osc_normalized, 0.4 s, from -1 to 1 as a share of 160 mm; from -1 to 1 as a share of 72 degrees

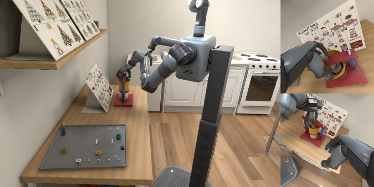R 514 -256 273, -32 13 -94, 83 51 -21, 40, tips 17 18 124, 26 75 125, 6 75 124, -15 75 121. L 594 -6 200, 7 -11 -99, -71 -70 3, 24, tips 17 -18 108, 26 -74 110, 6 -44 73, -13 -40 65. Base. Camera -257 1271 739, 44 -81 -40, -87 -49 3

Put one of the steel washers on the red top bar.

[0.000, 0.000, 0.000, 0.000, 0.000, 0.000, 0.17, 0.000, 0.000, 0.000, 0.000, 0.000, 0.000, 0.000, 0.000, 0.000, 0.000, 0.000, 0.000, -0.011, 0.084, 0.389, 0.000, 0.000, 0.000, 0.49, 0.000, 0.000, 0.000, 0.000, 0.000, 0.000, 0.000, 0.000, 0.000, 0.000, 0.000, 0.000, 0.000, 0.000, 0.000]
